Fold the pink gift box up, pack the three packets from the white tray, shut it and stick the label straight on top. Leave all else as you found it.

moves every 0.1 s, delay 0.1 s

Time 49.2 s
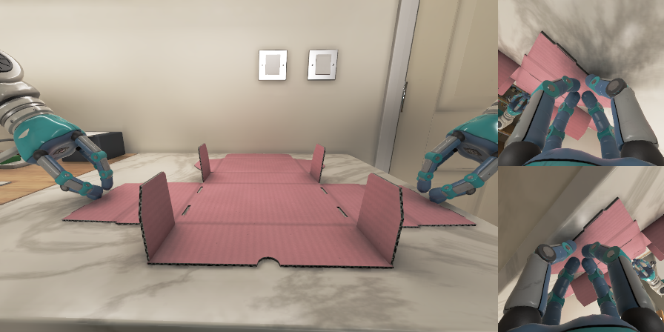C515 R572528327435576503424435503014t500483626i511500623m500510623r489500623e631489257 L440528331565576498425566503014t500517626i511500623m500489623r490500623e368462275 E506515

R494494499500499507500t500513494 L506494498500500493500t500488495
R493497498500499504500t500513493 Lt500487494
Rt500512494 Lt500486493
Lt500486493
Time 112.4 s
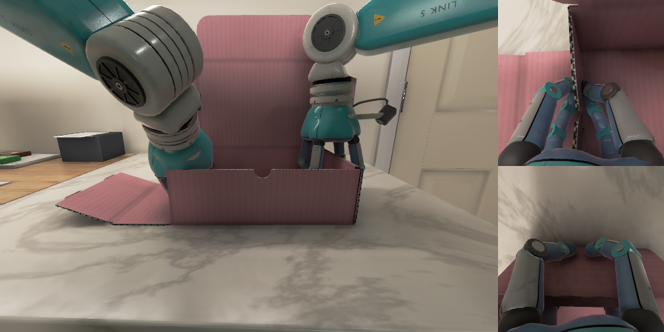C515 R534528333506600501431505428022t500483620i516500620m500518619r483500621e587467288 L476529335495576565575460552000t500506623i508500624m500493623r492500623e415456303 E506515

R499498500 Li480503487m499520486r518503489
Li480503487m499520486r518503489
R499498500500500501500t500495501i506500501m500505501r494500501 Li480503487m499520486r518503489
R500496499500500503500t500491502i510500503m500509503r491500502 Li480503487m499520486r518503489
R501491499499500505500t500488502i513500503m500510503r491500502 Li480503487m499520486r518503489
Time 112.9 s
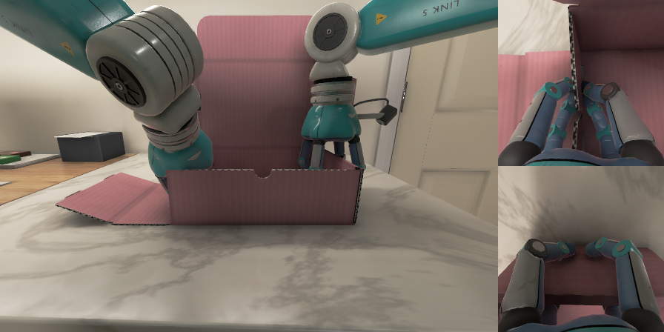C515 R533528333505600501431504428022t500482621i518500620m500517619r482500621e587467288 L476529335495576565575460552000t500506623i508500624m500493623r492500623e415456303 E506515

R501482500499500506500t500493501i508500502 Li480503487m499520486r518503489
R501474500500500505500t500497501m500505502r496500501 Li480503487m499520486r518503489
R501468500500500505500 Li480503487m499520486r518503489
R503469500500500507500 Li480503487m499520486r518503489
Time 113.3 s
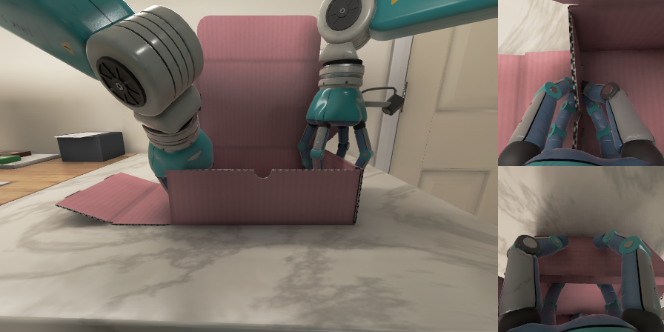C515 R533519333496600500431498428042t500471623i528500623m500527623r473500623e591463287 L476529335495576565575460552000t500506623i508500624m500493623r492500623e415456303 E506515

R510475500500500509500m500501500 Li480503487m499520486r518503489
R515484500499500510500 Li480503487m499520486r518503489
R511496500 Li480503487m499520486r518503489
R505505500500500502500 Li480503487m499520486r518503489
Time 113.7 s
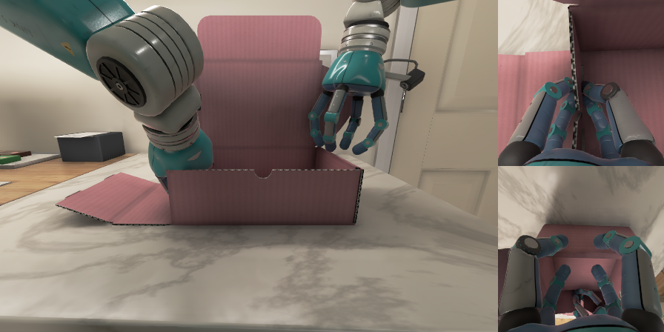C515 R538510333484599500432488428043t500471623i528500623m500528623r472500623e599463284 L476529335495576565575460552000t500506623i508500624m500493623r492500623e415456303 E506515

Li480503487m499520486r518503489
Li480503487m499520486r518503489
Li480503487m499520486r518503489
Li480503487m499520487r518503489
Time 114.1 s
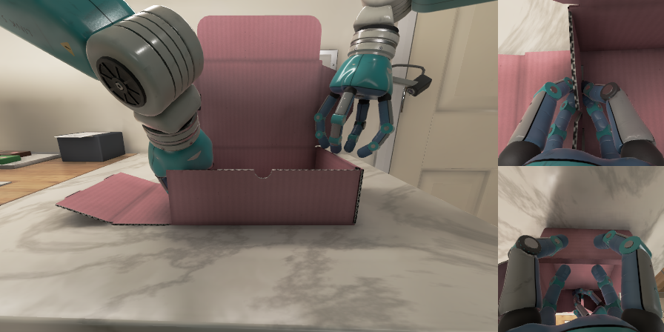C515 R538512333483599500432488428043t500471623i528500623m500528623r472500623e600463283 L476529335495576565575460552000t500506623i508500624m500493623r492500623e415456303 E506515

Li480503487m499520487r518503489
R500500499 Li480503487m499520487r518503489
R500502499 Li480503487m499520486r518503489
R500504499 Li480503487m499520486r518503489
R500505499 Li480503487m499520486r518503489
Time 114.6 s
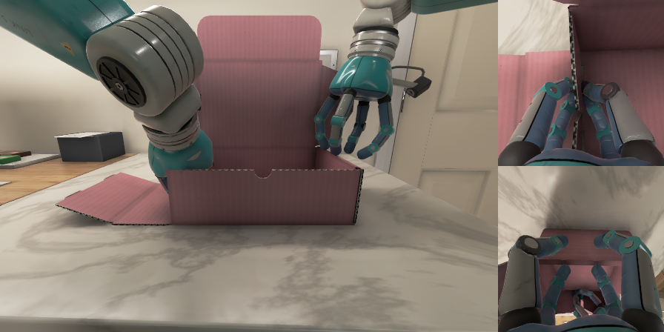C515 R538512333483599500432488428043t500471623i528500623m500528623r472500623e600464283 L476529335495576565575460552000t500506623i508500624m500493623r492500623e415456303 E506515

R501507499499500500500 Li480503487m499520487r518503489
R501509499 Li480503487m499520487r518503489
R501511499r499500501 Li480503487m499520487r518503489
R501511499499499499500 Li480503487m499520486r518503489
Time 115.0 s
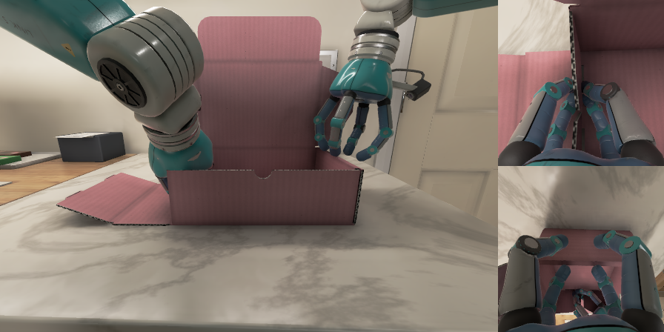C515 R538513333482598500432488428044t500471623i528500623m500528622r472500622e600464284 L476529335495576565575460552000t500506623i508500624m500493623r492500623e415456303 E506515

Rm500501501 Li480503487m499520486r518503489
Rm500500502 Li480503487m499520486r518503489
Rr498500502 Li480503487m499520486r518503489
Li480503487m499520487r518503489
Li480503487m499520487r518503489
Rm500501502r498500502 L500499500500500500500i480503487m499520486r518503489
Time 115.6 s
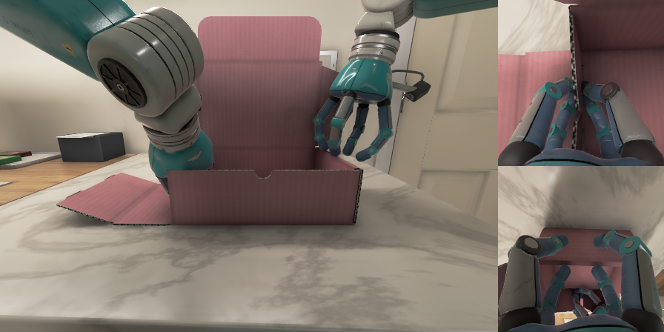C515 R538513333481598500433487427044t500471623i528500623m500529622r472500622e600465284 L476529335495576565575460552000t500506623i508500624m500493623r492500623e415456303 E506515

Li480503487m499520486r518503489
Rr497500502 Li480503488m499520487r518503489
Rm500501502r497500503 Li481503488m499520487r518503489
R501510498t500502500i498500501m500499502r500500502 Lt500488493i484502491m499517490r514502492
R502503494499502498500t500503499i496500499m500496499r503500499 Lt500495497i494501496m500507496r506501497
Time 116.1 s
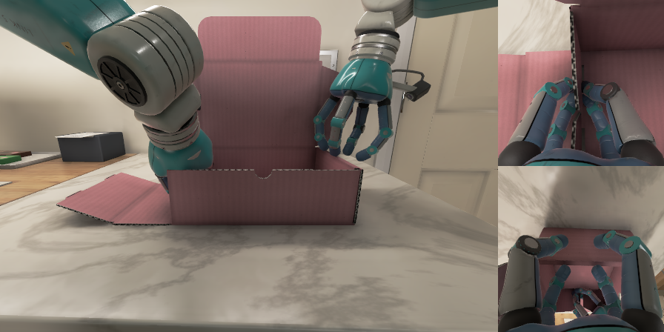C515 R538513333481598500433487427044t500471623i528500623m500528623r472500623e600465283 L476529335495576565575460553000t500506623i509500624m500493623r492500623e415456303 E506515

R503494489499504497500t500509497i488500496m500488496r511500496 Lt500501500i501500500m500499500r499500500
R498490490499503495500t500512495i483500493m500483493r518500493 Lt500502500i502500500m500498500r498500500
R491489496500501492500t500508497i489500496m500488496r513500496 Lt500503500i503500500m500497500r497500500
R488496499500500490500t500493503i509500504m500509504r492500504 Lt500504500i503500500m500496500r496500500
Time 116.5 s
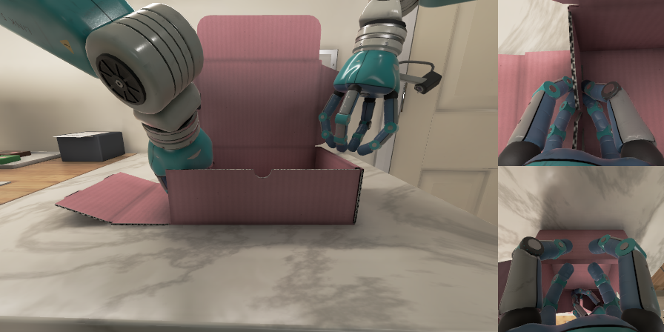C515 R538511330484599500429489430025t500480620i518500619m500518620r481500620e601462283 L476529334495576565575460553004t500508624i511500624m500491624r490500623e414455303 E506515

R489502500500500491500m500513505 L500498499t500512499i511500499m500489499r488500500
R493513500500500493500i511500504r489500504 L500483488500500499500t500511500i512500499m500489500r486500500
R497523499500500494500 L499466475497498497500t500507500i508500499m500492500r491500500
R499523498 L497459475494488490500i503500500r498500500
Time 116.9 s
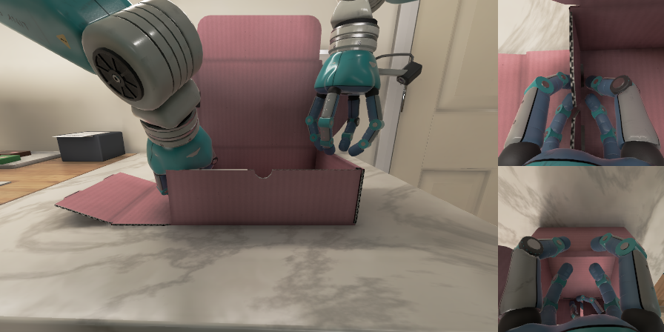C515 R534514330498600499428498430038t500473623i526500623m500525623r475500623e591462286 L476525331496577564575460553025t500520623i520500623m500481623r479500623e412451301 E506515

R499519498 L496460482491476482500m500499500e482482489
R500515499 L495464489489471477500i499500500e479486488
R500511499 L495468493489472478500e478490488
R500505499 L497480496493482486500
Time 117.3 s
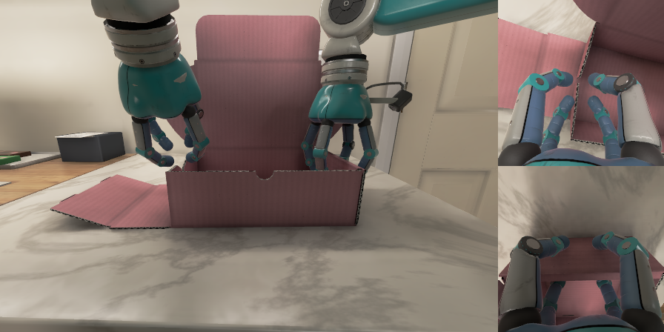C515 R534523330500600499428500430040t500473623i527500623m500526623r474500623e591466287 L474509324499586551539453579028t500521623i521500623m500479623r479500623e404445296 E506515

L499492498497493495500
hold
hold
hold
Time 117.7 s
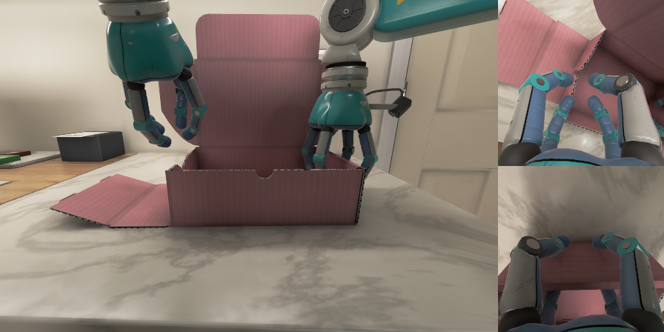C515 R534524330500600500428500430040t500473623i527500623m500526623r474500623e591466287 L474505323500588547526455585028t500521623i521500623m500479623r479500623e402444295 E506515

hold
L500500499
R500498499
hold
L500499499
hold
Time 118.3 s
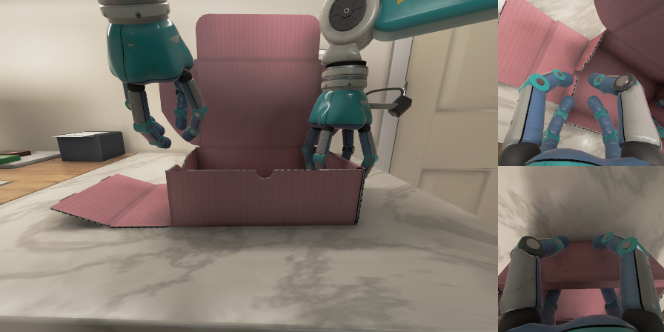C515 R534523330500600500428500430040t500473623i527500623m500526623r474500623e591466287 L474505323500588547526455585028t500521623i521500623m500479623r479500623e402444295 E506515

hold
R500499499t500508500i493500500m500493500r508500500 L491491503493486492500t500495500i493500500m500508500r506500500
R500500499t500512500i488500500m500489500r512500500 L482483508486473485500i490500500m500510500r510500500
R499501499t500511500i488500500m500488500r511500500 L478482509484468482500t500495500i495500500m500505500
Rt500506497i491500496m500491496r510500496 L479485507484467482500t500495500i495500500m500505500r505500500
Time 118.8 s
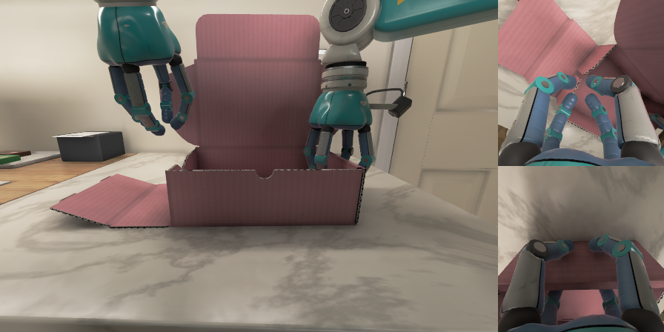C515 R534524330500600500428500430021t500483623i518500624m500518623r482500624e592466287 L468501325504595532489468594016t500516623i514500623m500486623r486500623e395445292 E506515

Rt500513493i480500489m500481490r520500489 L480490506484467483500t500498500i499500500m500502500r501500500
Rt500513492i481500488m500481488r521500487 L480494506484467484500t500494497i491500496m500510495r507500496e481504489
R500499499t500511495i484500491m500485492r516500491 L481498506484467486500t500497500i498500500m500502499r501500500e483504490
Rt500513493i480500488m500482490r520500488 L483501505484466487500t500495498i494500497m500507497r506500497e487506493
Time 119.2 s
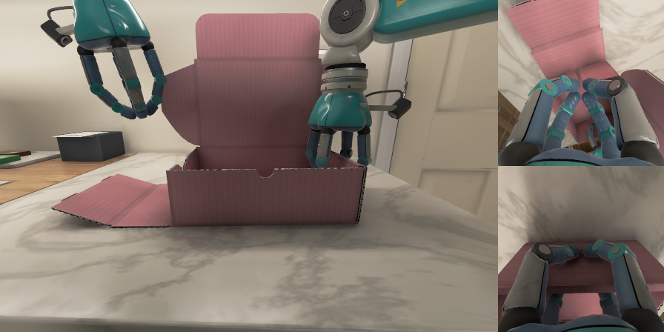C515 R534524330500600500428500430011t500488621i513500621m500512620r487500621e592466287 L459498328517598513439500579005t500510622i509500622m500492621r491500621e386447287 E506515

Ri479500487m500481489r521500487 L484504504484465488500t500492496i489500494m500511494r511500494
Rt500513492 L484506504484465488500t500501501i502500501m500498501r497500501
L483508503484465488500i503500502m500496502r497500502
L480510502485467488500r497500502
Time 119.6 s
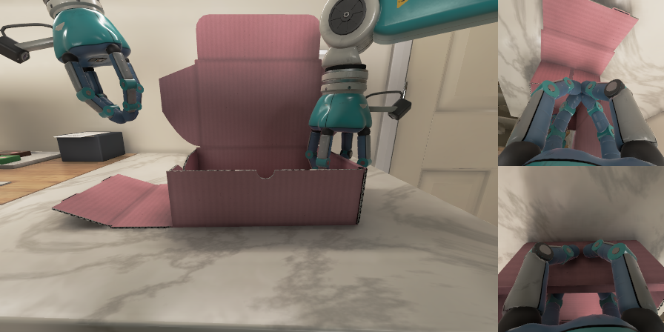C515 R534524330500600500428500430011t500488621i513500621m500512621r487500621e592466287 L453502330531595501410529533005t500510623i510500622m500491622r490500622e379451283 E506515

R500498499 L475515501488474485500
L470521500491482481500
Rt500512493i480500488m500482489r520500488 L463532499495491478500
L460539499499497477500
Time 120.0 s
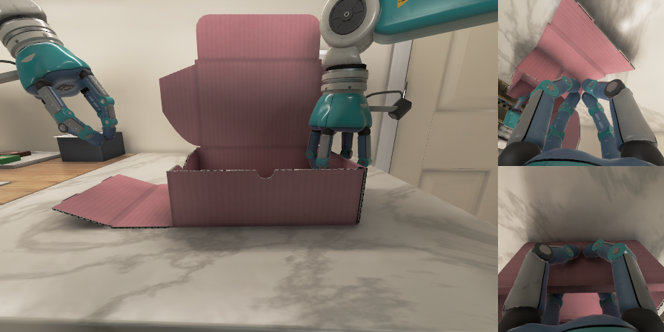C515 R534524330500600500428500430011t500488621i513500621m500512621r488500621e592466287 L440512330556583499417556501008t500511623i510500623m500490623r489500623e367459273 E506515

L473526499500499485500
L490508499
L500499499
Ri481500488m501483490r519500488
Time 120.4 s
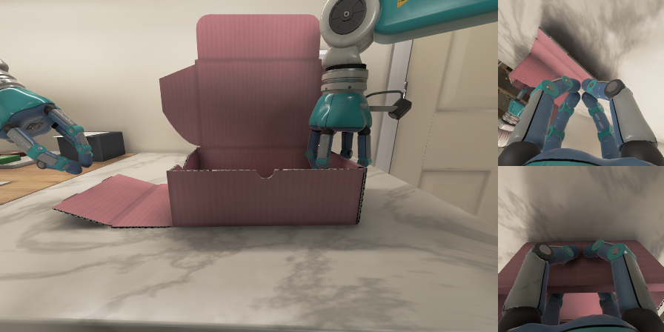C515 R534524330500600500428500430011t500488621i513500621m500512621r488500621e592466287 L434519330567574500426567500008t500511623i510500623m500490623r489500623e363464268 E506515

hold
hold
L501498499
L501498498500501500500
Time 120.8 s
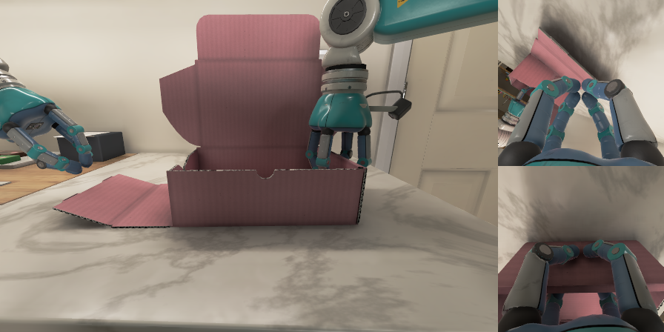C515 R534524330500600500428500430011t500488621i513500621m500512621r488500621e592466287 L434519330567575499425567500008t500511623i510500623m500490623r489500623e363464268 E506515

hold
hold
hold
R500500499 L501505498500499496500
R500501499 L501512496501499492500
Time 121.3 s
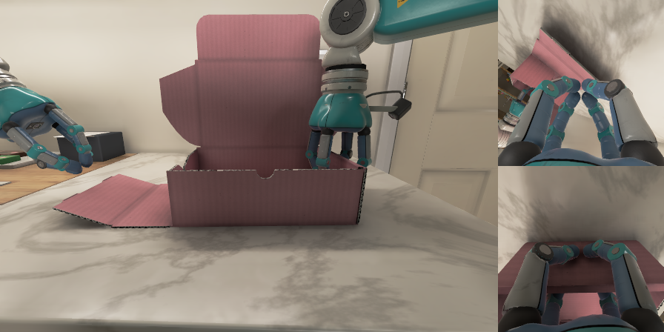C515 R534524330500600500428500430011t500488621i513500621m500512621r488500621e592466287 L434519330567574499426567501008t500511623i510500623m500490623r489500623e363465268 E506515

R500501499 L500515496501499491500
R500502499 L501514496500499492500
L505508497500500494500
L508502499500500496500
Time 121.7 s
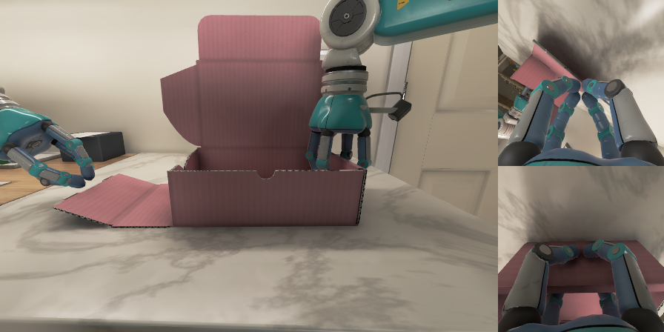C515 R534525330500600500428500430011t500488621i513500621m500512621r488500621e592466287 L435525329576565500435576500008t500511623i510500623m500490623r489500623e362469267 E506515

L510499499500500498500
L510497499500500497500
Ri481499488m501483490 L509490500500500491500
Ri481499488m501483490 L509482500500500486500
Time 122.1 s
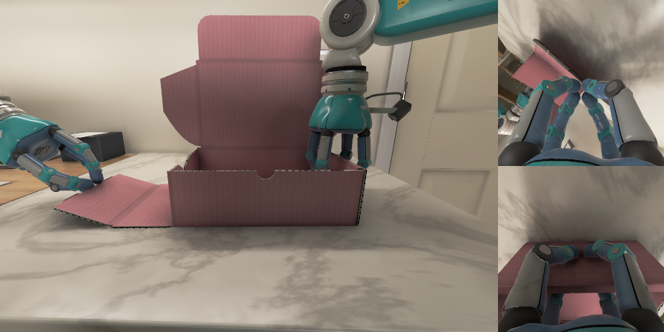C515 R534525330500600500428500430011t500488621i513500621m500512621r488500621e592466287 L439525329579562500438579500008t500511623i510500623m500490623r489500623e362470268 E506515

Ri481499488m501483490 L512477500500500485500
Ri481499488m501483490 L514474500500500487500
Ri481499488m501483490 L516473500500500490500e501498501
Ri481499488m502483490 L518475500500500493500e502496503
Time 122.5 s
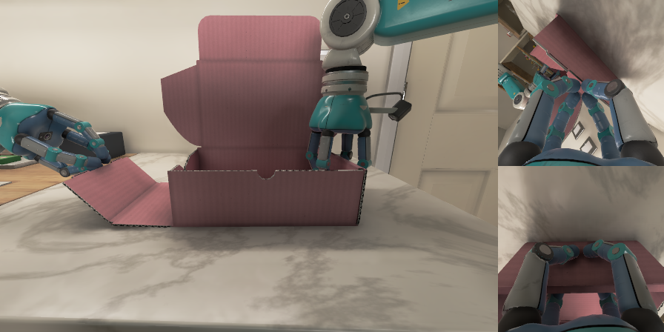C515 R534525330500600500428500430011t500488621i513500621m500512621r488500621e592466287 L443515329589545500455589500007t500510623i510500623m500490623r489500623e362472267 E506515

Ri481499488m502483490r519499488 L521477500500500496500t500501500e503494504
Ri481499488m502483490r519499488 L523478500500500498500t500501500
Ri481499488m502483490r519499488 L524481500
Ri481499488m502483490r519499488 L526483500501500501500
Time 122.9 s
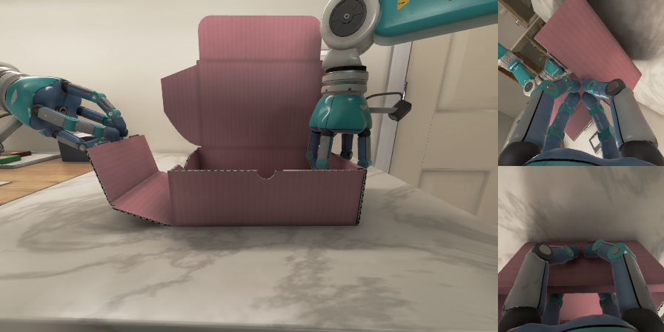C515 R534525330500600500428500430011t500488621i513500621m500512621r488500621e592466287 L453504329592539500461592500008t500511623i510500623m500490623r489500623e364469271 E506515

Ri481499488m502483490r519499488 L528486500500500502500
Ri481499488m502483490r519499488 L529488500500500503500
Ri481499488m502483490r519499488 L530492500500500503500
Ri481499488m502483490r519499488 L530495499500500504500t500501501
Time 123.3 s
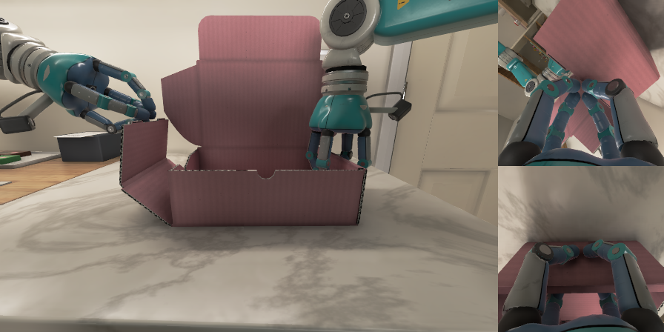C515 R534525330500600500428500430011t500488621i513500621m500512621r488500621e592466287 L464499329591541500459591500008t500511623i510500623m500490623r489500623e367467275 E506515

Ri481499488m502483490r519499488 L530499499500500504500
Ri481499488m502483490r519499488 L528501500500500504500
Ri481499488m502483490r519499488 L517501500
Ri481499488m502483490r519499488
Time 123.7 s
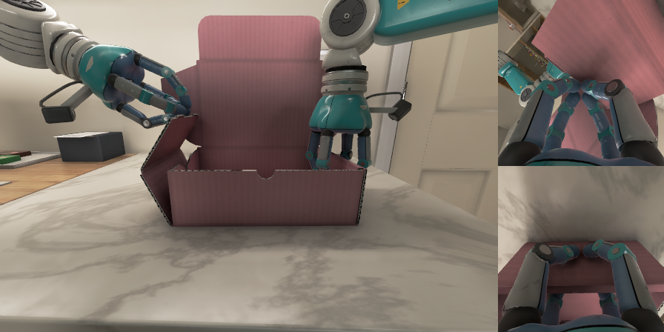C515 R534525330500600500428500430011t500488621i513500621m500512621r488500621e592466287 L477499329588547500453588500007t500510623i510500623m500490623r489500623e374464283 E506515

Ri481499488m502483490r519499488
Ri481499488m502483490r519499489 L500499499t500503502
Ri481499488m502483490r519499489 L500500499501500500500t500508502i505500500m500495500r496500500
Ri481499488m502483490r519499489 L499502500506503500500t500516501i511500500m500489500r489500500
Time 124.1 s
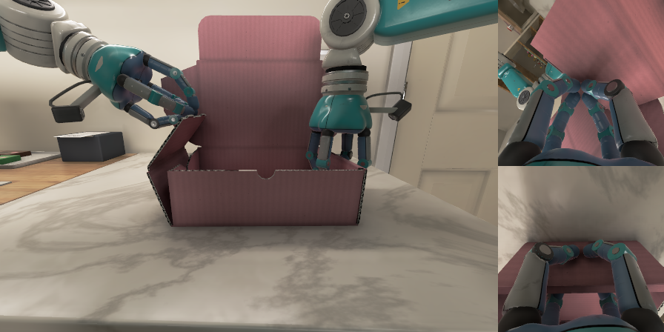C515 R534525330500600500428500430011t500488621i513500621m500512621r488500621e592466287 L478499328588547500453588500008t500510623i510500623m500489623r489500623e375464283 E506515

Ri481499488m502483490r519499488 L499505500512506500500t500517500
Ri481499488m502484490r519499488 L499507500514508500500t500514500
Ri481499488m502484490r518499489 L499507500514508500500
Ri481499488m502484490r518499489 L498506500514507500500
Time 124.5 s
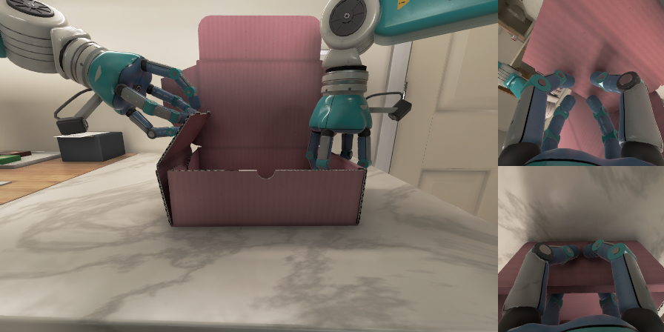C515 R534525330500600500428500430011t500488621i513500621m500512621r488500621e592466287 L478502329588547500454587519034t500526623i520500623m500480623r479500623e375467283 E506515

Ri481499488m503483490r519499488 L497506500514507500500t500502500
Ri481499488m503483490r519499488 L497507500515508499500t500500501
Ri481499488m503483490r519499488 L497507500514507499500t500501500i498500499m500503499r503500499
Ri481499488m503483490r519499489 L497506499513506499500t500491497i487500494m500514494r514500494
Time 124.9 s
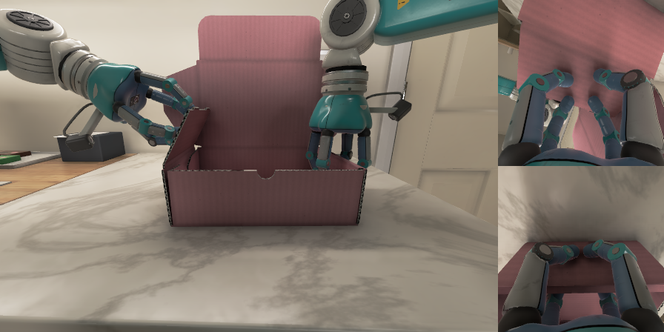C515 R534525330500600500428500430011t500488621i513500621m500512621r488500621e592466287 L476504329589546500458581541036t500528623i521500623m500479623r478500623e374471283 E506515

Rt501512493i481499488m503484490r519499489 L498505499512506499500t500483493i477500488m500523488r523500488
Rt501512493i481499488m503484490r519499489 L498504499511506498500t500482492i478500487m500522487r522500487
Rt501512493i481499488m503484490r519499488 L497503499511506498500t500489496i489500494m500510494r511500494
Rt501512493i481499488m503484490r519499488 L497504499511505499500t500510507i516500508m500485507r484500508
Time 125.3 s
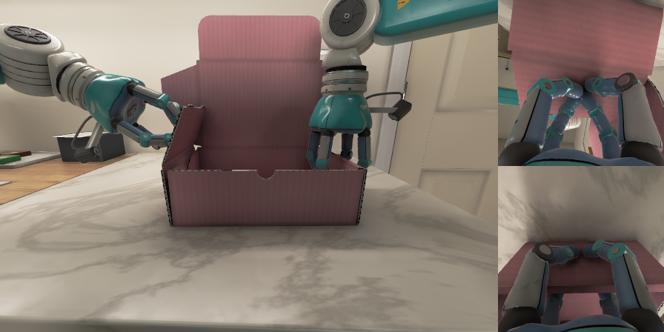C515 R534525330500600500428500430011t500488621i513500621m500512621r488500621e592466287 L475507329590544500464573559006t500513617i506500616m500493616r494500616e372475282 E506515

Rt501512493i481499488m503484490r519499488 L497505500511505499500
Rt501512493i481499488m503484491r519499489 L496508499507503496500t500512506i514500506r486500506
Rt501512493i481499488m503484491r519499489 L495511499502501494500t500508503
Rt501512493i481499488m503484491r519499489 L498509500500500495500
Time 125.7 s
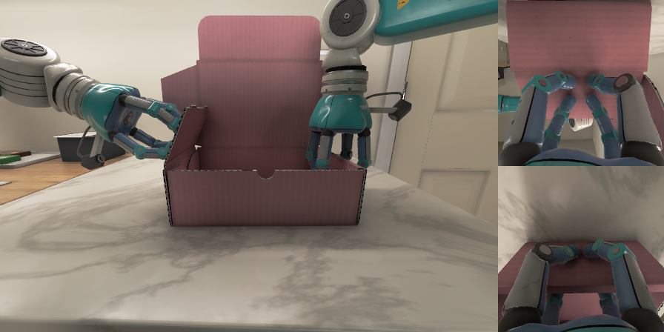C515 R534525330500600500428500430011t500488621i513500621m500512621r488500621e592466287 L473511329592540500472565571029t500522624i520500623m500480623r480500623e371482280 E506515

Rt501512493i481499488m503484491r519499489 L502506500500500497500t500499499
Rt501512493i481499488m503484491r518499489 L504505500500500498500m500499500
Rt501512493i481499488m503484491r518499489 L503506499t500497499
Rt501512493i481499488m503484491r518498489 L504506499500500501500
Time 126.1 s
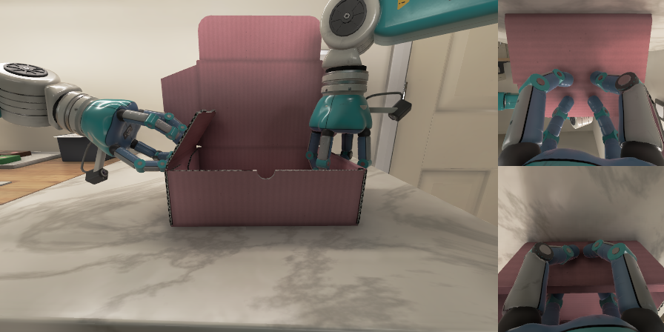C515 R534525330500600500428500430011t500488621i513500621m500512621r488500621e592466287 L474513329594535500475566571032t500523623i521500623m500477623r478500623e371485280 E506515

Rt501512493i481499488m503484491r518498489 L504507499500500504500
Rt501512493i481498488m503484491r518498489 L505508499499500508500
Rt501512493i481498488m503484491r518498489 L505509499499500510500i502500501m500503500
Rt501512493i481498488m503484491r518498489 L505511499499500510500i503500502
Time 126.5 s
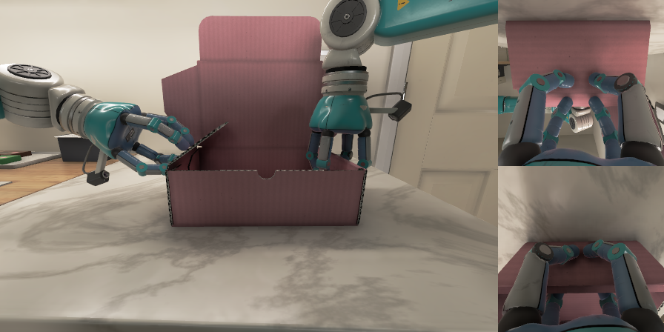C515 R534525330500600500428500430011t500488621i513500621m500512621r488500621e592466287 L474515329591541500471564571032t500521623i519500622m500476623r476500624e372481282 E506515

Rt501512493i481498488m503484491r518498489 L505512498499500509500i504500502r503500499
Rt501512493i481498488m503484491r518498489 L505513498499500506500i505500503m500506499r505500499
Rt501512493i480498488m503484491r518498489 L504513499500500504500i507500504m500507498
Rt501512493i480498488m503484491r518498489 L504512498i508500505m500508498r507500498
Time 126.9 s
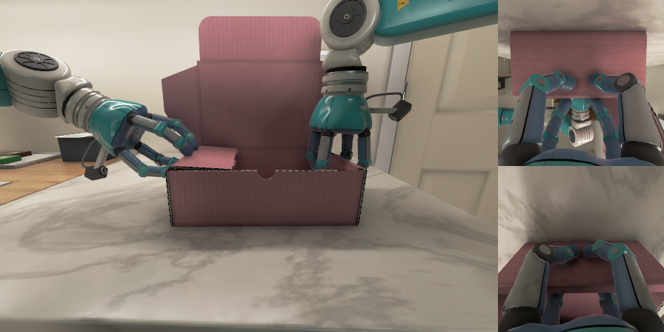C515 R534525330500600500428500430011t500488621i513500621m500512621r488500621e592466287 L475517329587549500465561571034t500521623i518500620m500474625r474500624e373479283 E506515

Rt501512493i480498488m503484491r518498489 Li509500505m500509497r508500497
Rt501512493i480498488m503484491r518498489 Lt500501500i510500506m500510497r509500497
Rt501512493i480498488m503484491r518498489 Li512500506m500511496r510500497
Rt501512493i480498488m503484491r518498489 L503509499i513500507m500512496r511500497
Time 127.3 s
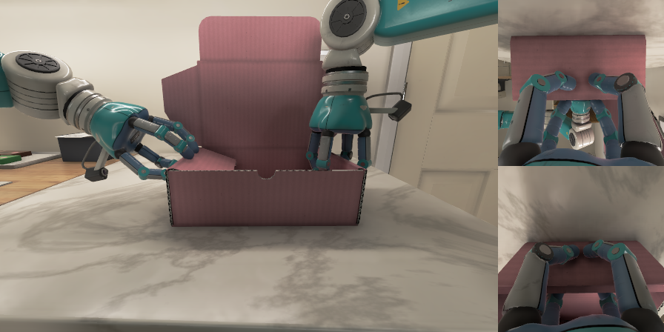C515 R534525330500600500428500430011t500488621i513500621m500512621r488500621e592466287 L475517329586550501465560572035t500522623i517500620m500473625r474500624e374478283 E506515

Rt501512493i480498488m503484491r518498489 L503511499i514500507m500513495r512500496
Rt501512493i480498488m503484491r518498489 L503513498i515500507m500514495
Rt501512493i480498488m503484491r518498489 L503515498i516500507m500515495r513500495
Rt501512493i480498488m504484491r518498489 L503516498498500502500i517500507m500516494r514500495
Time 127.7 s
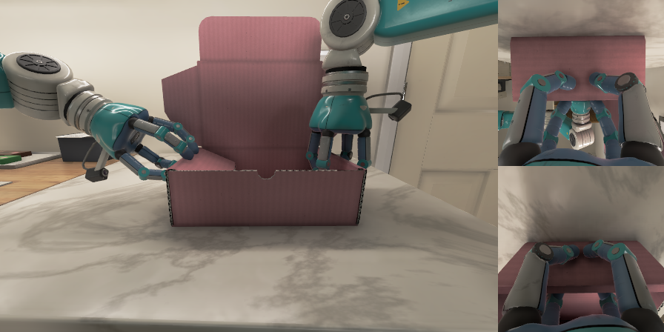C515 R534525330500600500428500430011t500488621i513500621m500512621r488500621e592466287 L474518329586550501465560572035t500522623i517500621m500473625r474500624e374479283 E506515

Rt501512493i480498488m504484491r518498489 L504513498498500508500
Rt501512493i480498488m504484491r518498489 L506511498498499515500i519500508m500518493r515500494
Rt501512493i481498488m504484491r518498489 L507510497499499518500r516500494
Rt501512493i481498488m504484491r518498489 L507510497498500519500i519500507m500519493r516500494
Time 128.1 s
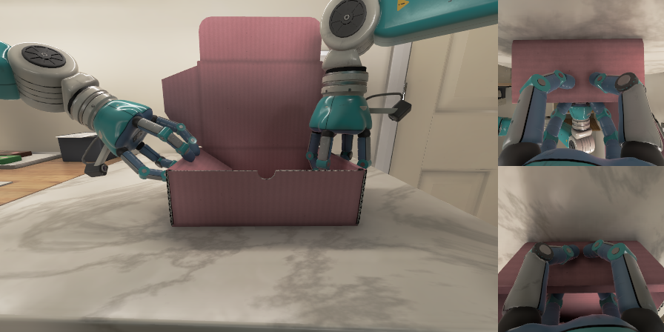C515 R535525330500600500428500430011t500488621i513500621m500512621r488500621e592466287 L475518330581559500459556572035t500522623i519500622m500474624r475500624e376474285 E506515

Rt501512493i480498488m504484491r518498489 L507510497498500520500i511500503m500518493r516500494
Rt501512493i480498488m504484491r518498489 L505510498499500519500t500499500i495500498
Rt501512493i480498488m504484491r518498489 L503510498499500512500i487500495m500515494
Rt501512493i480498488m504484491r518498489 Lt500498500i487500495
